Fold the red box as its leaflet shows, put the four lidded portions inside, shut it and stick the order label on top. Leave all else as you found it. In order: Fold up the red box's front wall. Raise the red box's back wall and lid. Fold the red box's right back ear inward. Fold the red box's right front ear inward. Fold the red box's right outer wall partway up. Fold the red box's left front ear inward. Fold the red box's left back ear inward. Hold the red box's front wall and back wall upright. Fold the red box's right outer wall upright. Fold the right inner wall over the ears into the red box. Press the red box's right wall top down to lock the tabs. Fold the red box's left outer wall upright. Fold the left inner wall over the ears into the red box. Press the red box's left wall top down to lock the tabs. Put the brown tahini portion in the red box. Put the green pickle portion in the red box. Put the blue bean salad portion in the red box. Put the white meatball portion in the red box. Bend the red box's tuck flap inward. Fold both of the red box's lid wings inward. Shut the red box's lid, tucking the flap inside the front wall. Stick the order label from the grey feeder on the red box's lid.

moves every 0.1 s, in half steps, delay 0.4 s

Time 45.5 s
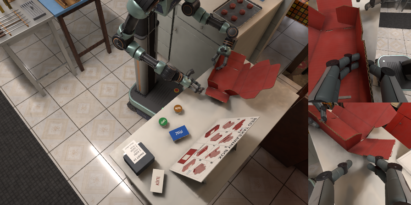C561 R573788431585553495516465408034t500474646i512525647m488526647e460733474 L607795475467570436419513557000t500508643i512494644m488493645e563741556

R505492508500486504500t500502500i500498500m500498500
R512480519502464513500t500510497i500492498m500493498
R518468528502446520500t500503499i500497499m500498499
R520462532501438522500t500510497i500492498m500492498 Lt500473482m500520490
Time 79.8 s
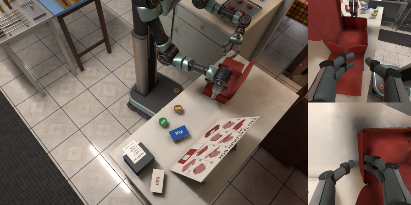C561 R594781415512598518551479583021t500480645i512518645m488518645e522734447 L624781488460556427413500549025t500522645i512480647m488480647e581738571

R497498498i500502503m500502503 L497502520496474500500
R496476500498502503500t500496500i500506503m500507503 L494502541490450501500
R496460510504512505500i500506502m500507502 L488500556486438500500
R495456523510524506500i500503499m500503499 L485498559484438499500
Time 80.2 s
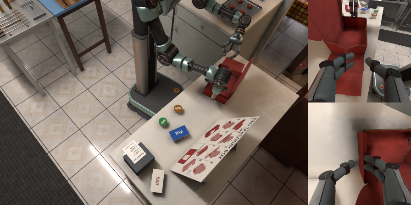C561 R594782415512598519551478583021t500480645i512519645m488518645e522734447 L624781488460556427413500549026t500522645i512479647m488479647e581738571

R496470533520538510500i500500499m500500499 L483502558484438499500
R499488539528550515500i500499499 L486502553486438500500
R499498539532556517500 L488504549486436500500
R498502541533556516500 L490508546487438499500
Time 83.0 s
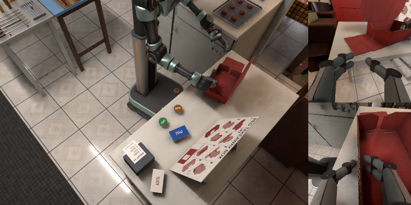C561 R593794448537571560585500447012t500485645i512514647m488514647e506740456 L622794511545537419413500451026t500522645i512479647m488479647e539731596

Rt500501500i500499500m500499500
Rt500513493i500490495m500490495
Rt500524485i500481490m500480489
Rt500531477i500475484m500474484
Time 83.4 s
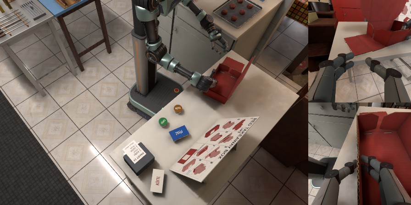C561 R593794448537571560585500447002t500490645i512509647m488509647e506740456 L622794511545537419413500451026t500522645i512479647m488479647e539731596

Rt500530479i500476486
Rt500530479i500475486m500474485
hold
hold
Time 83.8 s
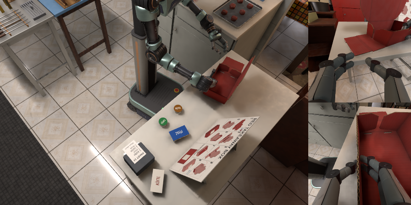C561 R593794448537571560585500447000t500493645i512507646m488507646e506740456 L622794511545537419413500451026t500522645i512479647m488479647e539731596

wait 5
R513486513506500509500 L500498500
R527474524512502519500 L501500498
R536466529514502523500 L503500499
R535466531516504524500 L503500499
R535466531514504523500 L503500499
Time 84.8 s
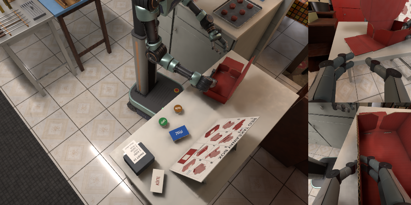C561 R593794448537571560585500447000t500493644i512506646m488507646e506740456 L622794511545537419413500451026t500522645i512479647m488479647e539731596

R532468532515502521500 L501500498
R530466531521502520500
R528470527524504518500 L502500497
R518480516517502511500 L517500487
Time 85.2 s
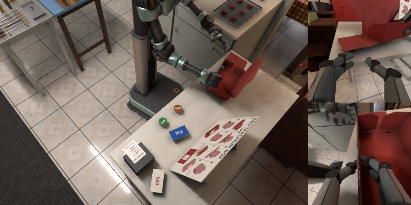C561 R601787454527569567582519446000t500493644i512506646m488507646e516738457 L623795510545537419413500451026t500522645i512479647m488479647e540731596

L531500477
R500498500 L537498474
L537498474
L537500474
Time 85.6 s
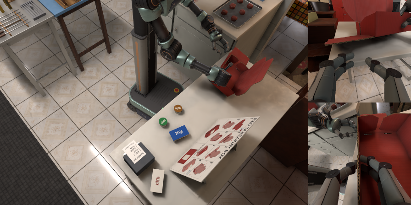C561 R607781460520563575577538449000t500493644i512507646m488507646e526734456 L623795510545537419413500451026t500522645i512479647m488479647e540732595

R497502501499500497500 L535500474t500503500i500497500m500497500
R491516504497502486500 L522498483506500499500
R483532508494502472500 L507496493509502496500
R478540512490502468500 L498494499510502495500
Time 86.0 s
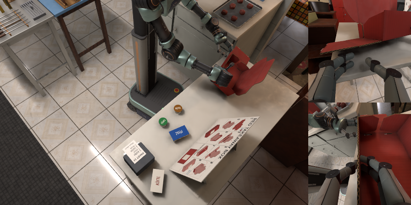C561 R608781460519562576577539449000t500493644i512507646m488507646e528733455 L631795504545537419413500451026t500522645i512479647m488479647e546735590

R478540512485500467500 L498494499510502495500i500499500
R481540512484500469500 L499494497510502495500
R484540511485500472500 L502494497510502495500
R490528505490500482500 L501496498509502496500
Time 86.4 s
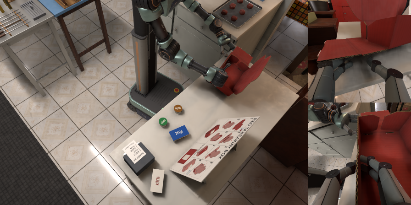C561 R606786461528562574581527447000t500493644i512506646m488507646e523736457 L636795501545539420412503452031t500525645i512477647m488476647e549737587

R492518502 L501494498509502496500
R493518500 L500492496509504496500t500499500
R493520500 L500492496508502495500
Rt500530480i500475485m500476487 Lt500498500
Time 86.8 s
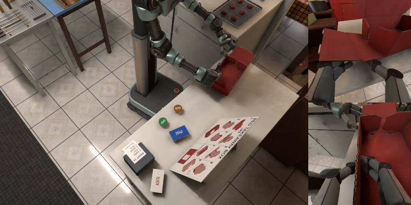C561 R604793463542562567584503445000t500493644i512507646m488507646e513739464 L636795501545544422412510454032t500526645i512476647m488476647e549737586

L500494500503500499500
L498496499t500498500
hold
L499496497500502500500t500500499i500498500m500498500
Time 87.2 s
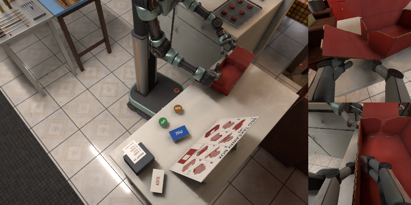C561 R604794463543562566584501445000t500493644i512507646m488506645e512739464 L636794501546547424411515456033t500526646i512476647m488476647e548737586

L504490490507510493500
L510484485514518485500t500501500i500499500
L510480480519522481500t500501500
L510480480519522481500t500501500
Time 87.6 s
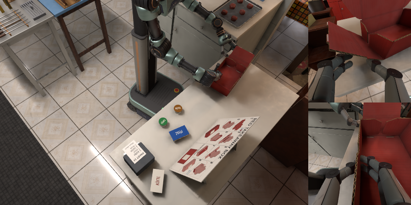C561 R604795463543562566583501445000t500493644i512507646m488506645e512739464 L636794501545548425411516457031t500525646i512476647m488476647e548737586

L507478478515524479500
Ri500473484 L503480480512524477500
L497482482510524476500
L496484481509524475500t500501500m500501500
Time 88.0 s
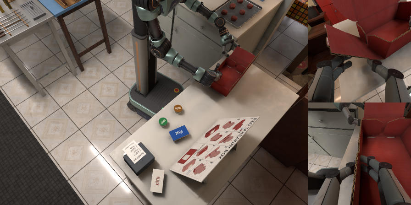C561 R604795463543562566583501445000t500493644i512507646m488506645e512739464 L638792498541551424409529470035t500526645i512474647m488474647e551738585

L494484480507524474500t500496499i500503499m500504499
L493486481507522474500t500491498i500507498m500508498
L493488481506520475500t500486496i500511497m500511497
L494490482507520478500t500501501i500498501m500498501
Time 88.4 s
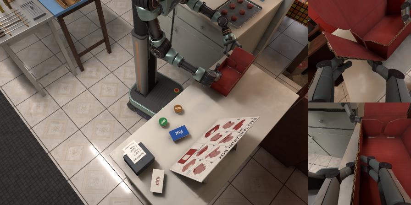C561 R604794463543562566583501445000t500493644i512507646m488506645e512739464 L638788494536551422412546489036t500527645i512474647m488474647e553739583

L493492484505518480500t500506503
L494494487504516482500t500508503i500493502
L495496492503510488500i500495501m500497500
Li500499500
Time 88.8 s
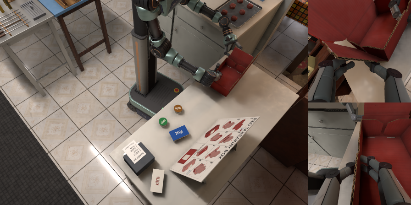C561 R604794463543562566583501445000t500493644i512507646m488506645e512739464 L638785490533549419421562505019t500518643i512481645m488483645e554739581

Lt500503500
hold
Rm500477488 L497500498501500498500t500504500
L496498495505508489500
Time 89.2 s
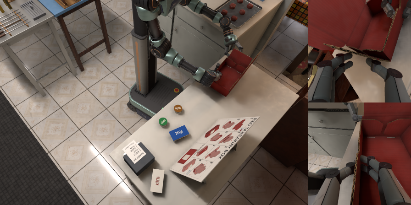C561 R604794463543562566583501445000t500493644i512507646m488506645e512739464 L637784488530548418430570514031t500524645i512475647m488476647e555739580

L494496491508516476500t500503501
L494494491509520470500t500501501i500501500
L494494491510522469500t500497500i500503500m500502500
L496494491510522469500t500493498i500505499m500505499
L496496491510522469500t500485495i500512497m500511497
L494498491510522469500t500480492i500517494m500516495
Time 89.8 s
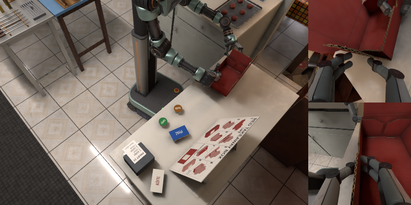C561 R604795463543562566583501445000t500493644i512507646m488506645e512739464 L637784487530548417436574520035t500527645i512475647m488476646e555740579

L493498493512522470500t500503501i500499500m500497501
L491500492512522470500t500510504i500494502
L490502489513522471500i500491503
L490500486512522470500i500492503
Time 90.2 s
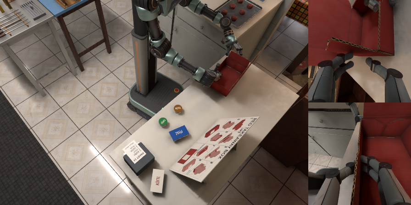C561 R604795463543562566583501445000t500493644i512507646m488506645e512739464 L636784486528547416458584534024t500520644i512478646m488481645e555740578

L490500486512522470500i500493503
L490502489513522471500i500493502
Ri500472483m500478489 L492502490513522471500i500495502
L495502490513522471500i500498501
